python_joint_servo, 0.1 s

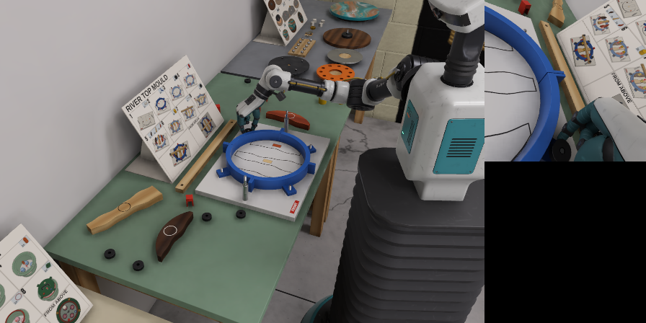R joints 13 50 90 66 -68 -26, 482 -463 50, 0 0 -100, 91 42 0, 11, tips 10 28 125, 19 64 126, 6 45 70, -10 42 62, -21 41 56. Torso joints 371. Base. Camera 442 907 970, 4 -79 -61, -100 -4 -1
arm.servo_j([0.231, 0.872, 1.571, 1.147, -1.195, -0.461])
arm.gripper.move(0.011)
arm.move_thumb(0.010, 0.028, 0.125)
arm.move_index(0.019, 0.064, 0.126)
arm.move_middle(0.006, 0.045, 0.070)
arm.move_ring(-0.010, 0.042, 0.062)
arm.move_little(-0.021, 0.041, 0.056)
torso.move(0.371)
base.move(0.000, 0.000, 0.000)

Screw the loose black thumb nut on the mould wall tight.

arm.servo_j([0.230, 0.874, 1.573, 1.146, -1.195, -0.459])
arm.gripper.move(0.000)
arm.move_thumb(0.017, 0.035, 0.122)
arm.move_index(0.016, 0.059, 0.124)
arm.move_middle(0.006, 0.045, 0.069)
